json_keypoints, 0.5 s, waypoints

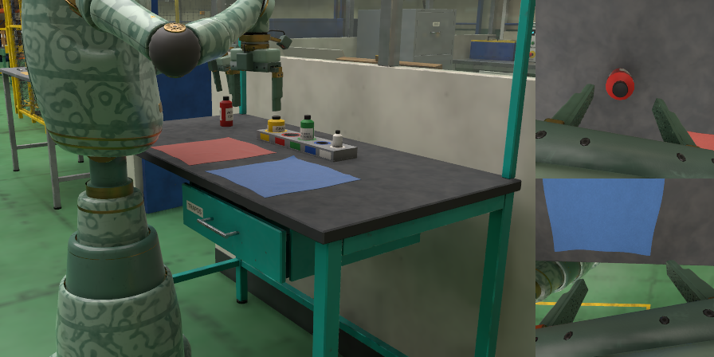R 384 -248 1060, 1 0 -100, 70 -71 1, 110. L 328 578 997, 15 8 -98, 49 -87 0, 82. Base. Camera 297 -1559 1242, 8 96 -26, 100 -9 0
{"right": {"points": [383.0, -247.5, 1179.5, 338.7, -201.5, 1058.9, 430.3, -293.7, 1060.1]}, "left": {"points": [309.5, 568.6, 1115.6, 352.4, 534.0, 997.5, 303.1, 622.9, 997.3]}, "base": [0.0, 0.0, 0.000]}

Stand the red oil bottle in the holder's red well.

{"right": {"points": [383.4, -247.5, 1179.5, 339.1, -201.5, 1058.9, 430.7, -293.7, 1060.1]}, "left": {"points": [315.4, 580.5, 1046.8, 358.1, 546.1, 928.6, 309.5, 635.4, 928.8]}, "base": [0.1, 0.2, 0.000]}
